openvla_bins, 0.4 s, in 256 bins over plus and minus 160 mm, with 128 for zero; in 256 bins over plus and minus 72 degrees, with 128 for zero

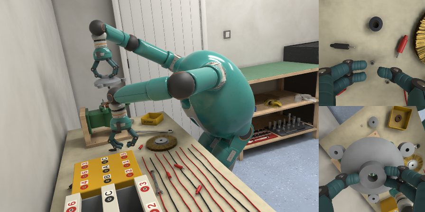R -260 -139 1142, 11 94 31, 97 -4 -24, 38, tips 0 -28 130, 12 28 131, -12 27 131. L -150 181 1010, 11 95 29, 99 -9 -10, 18, tips 0 18 129, 12 -16 130, -12 -17 130. Base. Camera 1282, -12 -95 -29

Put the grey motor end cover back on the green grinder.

130 144 133 127 129 126 48 128 128 128 128 128 128 128 128 128 128 128 128 128 128 128 36 128 128 128 128 128 128 128 128 128 128 128 128
